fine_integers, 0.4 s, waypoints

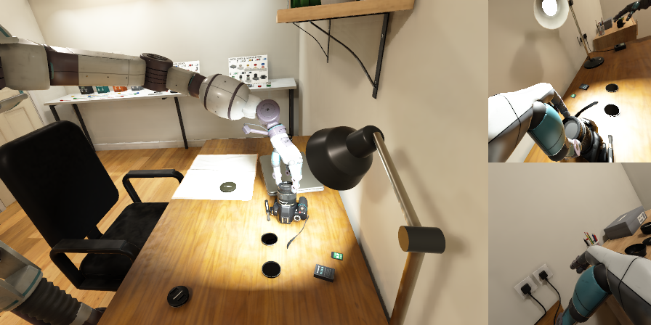R 459 -578 916, 88 32 -35, 39 -90 17, 119, tips 21 -14 152, 30 130 154, 6 130 155. L 766 242 865, -5 -11 -99, -47 88 -7, 33, tips 22 -21 153, 22 -94 154, 9 -54 86. Base. Camera 571 -462 1348, 7 88 -47, 99 -13 -9
45919,-57752,91639,-24210,-6557,-17331,11900,2129,-1357,15191,2994,12959,15360,574,13027,15451,76610,24214,86476,7358,-29677,1487,3284,2248,-2059,15311,2181,-9397,15423,852,-5368,8551,0,0,0

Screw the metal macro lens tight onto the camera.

45977,-57769,91608,-24210,-6553,-17330,11900,2124,-1353,15192,2996,12954,15362,572,13022,15453,76564,24081,86199,-1323,-30812,1763,1749,2243,-3485,15126,2390,-8047,15238,852,-5374,8025,-7,-15,-1
